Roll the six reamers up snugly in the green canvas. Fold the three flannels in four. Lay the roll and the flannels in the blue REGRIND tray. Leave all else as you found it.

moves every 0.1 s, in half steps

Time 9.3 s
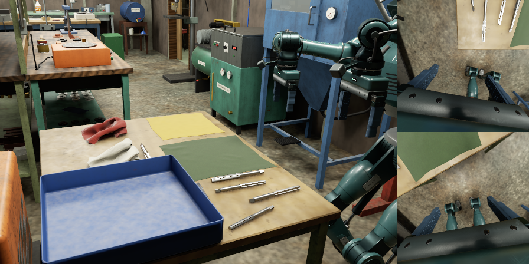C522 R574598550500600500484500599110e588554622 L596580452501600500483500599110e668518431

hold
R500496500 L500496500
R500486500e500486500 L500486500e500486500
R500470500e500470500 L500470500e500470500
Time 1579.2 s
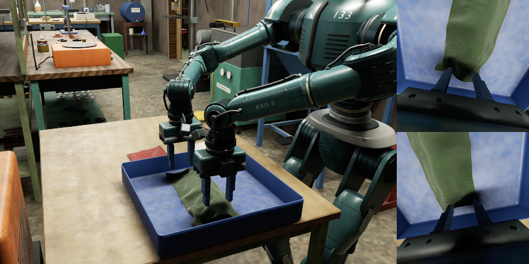C522 R489621479500600500408500461046e505560551 L514622431500600500592500540048e576537404

hold
hold
R499500498500500500494
R499504498 L501502502
R495508498 L503508501
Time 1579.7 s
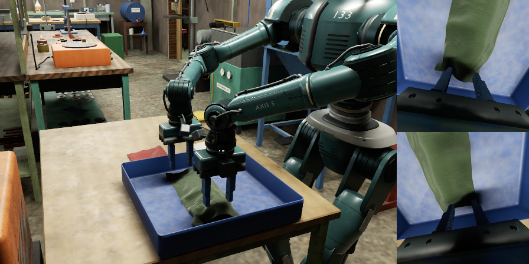C522 R488622478501600500408500461040e505560551 L514622431500600500592500540048e576537404

R492514497 L504514500
R489516496501500502500 L506516499500502500500
R489518496 L507518501
R490518498 L507518501
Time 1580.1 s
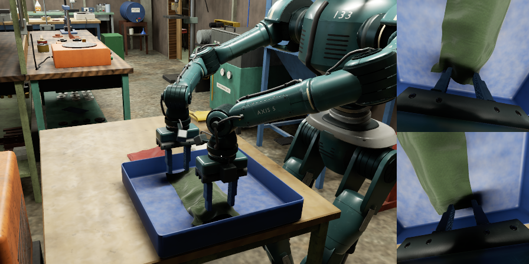C522 R486625478500600500408500461040e506561549 L516626431500600500592500539048e577539404

R492518497 L505518502
R496518497 L503518501
R499518498 L500518500
R500512500 L500514500
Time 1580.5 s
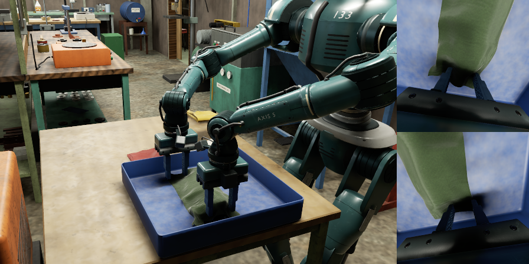C522 R485629477500600500408500461040e507562548 L516629432500600500592500539049e577541405

R500506500
hold
hold
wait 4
L500502500
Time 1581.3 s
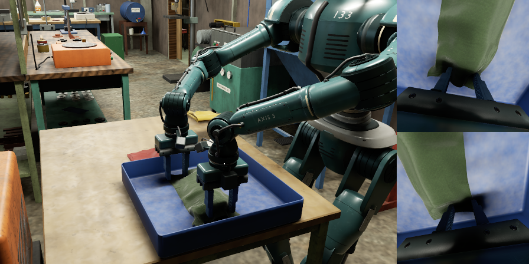C522 R485629477500600500408500461040e507563548 L516630432500600500592500539049e577541405

hold
R500502500 L500502500
R500504500500502500500 L500504500
R500506500 L500506500e497498504
